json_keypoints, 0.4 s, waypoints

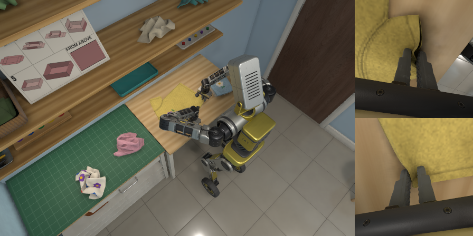R 456 -119 774, 0 -1 -100, 98 19 0, 13. L 336 114 774, 0 0 -100, -98 -19 0, 10. Base. Camera -242 702 2303, 40 -31 -86, -64 -77 -3
{"right": {"points": [455.1, -117.9, 894.4, 439.4, -122.1, 774.3, 471.6, -115.8, 774.4]}, "left": {"points": [335.4, 114.5, 894.4, 321.1, 111.5, 774.3, 350.9, 117.2, 774.5]}, "base": [0.0, 0.0, 0.000]}

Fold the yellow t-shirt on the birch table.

{"right": {"points": [456.2, -117.9, 894.3, 440.3, -121.8, 774.3, 472.4, -115.5, 774.3]}, "left": {"points": [335.9, 114.1, 892.4, 319.5, 111.2, 772.4, 352.2, 117.4, 772.4]}, "base": [0.1, 0.0, 0.001]}
